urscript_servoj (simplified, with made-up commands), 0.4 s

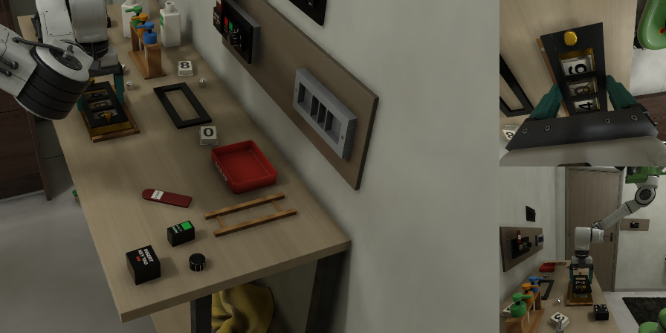R joints 6 54 -102 106 53 -90 -5, 645 348 871, 0 0 -100, -95 -32 0, 83. Torso joints 539. Base. Camera 835 -818 1590, 11 78 -62, 99 -10 5
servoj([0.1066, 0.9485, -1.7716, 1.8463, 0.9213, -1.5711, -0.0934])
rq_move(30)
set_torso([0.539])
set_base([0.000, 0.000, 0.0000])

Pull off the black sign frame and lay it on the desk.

servoj([0.4003, 0.9686, -1.9069, 2.0489, 0.8910, -1.5877, -0.1299])
rq_move(55)
